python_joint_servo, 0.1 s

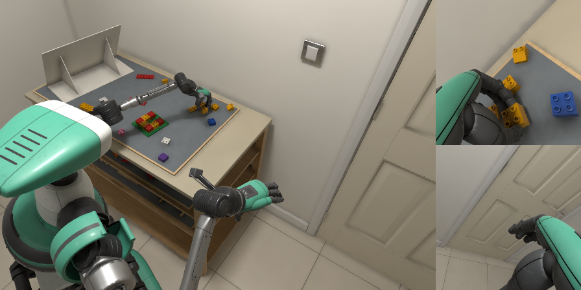R joints 136 92 -83 122 -96 79 -149, 470 -356 330, 27 0 -96, 96 1 27, 96, tips 15 -12 123, 21 106 124, 4 106 125, -13 107 122, -28 104 102. L joints 81 32 -48 53 44 -66 21, 749 326 57, 0 0 -100, -99 -16 0, 26, tips 15 -26 124, 23 -67 126, 7 -67 125, -10 -40 58, -21 -40 53. Torso joints 173. Base. Camera 100 -685 1071, 41 55 -73, 82 -57 2
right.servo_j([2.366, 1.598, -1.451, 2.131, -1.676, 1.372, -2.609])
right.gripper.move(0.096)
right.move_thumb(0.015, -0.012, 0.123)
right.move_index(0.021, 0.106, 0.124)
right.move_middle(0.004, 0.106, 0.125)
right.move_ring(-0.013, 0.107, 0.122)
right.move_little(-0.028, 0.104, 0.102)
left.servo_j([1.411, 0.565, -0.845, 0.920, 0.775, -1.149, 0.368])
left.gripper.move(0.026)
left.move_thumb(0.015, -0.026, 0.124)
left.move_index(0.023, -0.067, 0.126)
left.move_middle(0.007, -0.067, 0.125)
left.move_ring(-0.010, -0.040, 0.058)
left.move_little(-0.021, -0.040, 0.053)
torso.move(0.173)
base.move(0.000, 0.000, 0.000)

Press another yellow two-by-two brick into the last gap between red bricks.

right.servo_j([2.365, 1.598, -1.452, 2.132, -1.677, 1.372, -2.608])
left.servo_j([1.396, 0.662, -0.858, 1.066, 0.817, -1.205, 0.410])
left.gripper.move(0.011)
left.move_thumb(0.017, -0.052, 0.116)
left.move_index(0.022, -0.052, 0.122)
left.move_middle(0.006, -0.054, 0.120)
left.move_ring(-0.010, -0.041, 0.058)
left.move_little(-0.021, -0.041, 0.053)
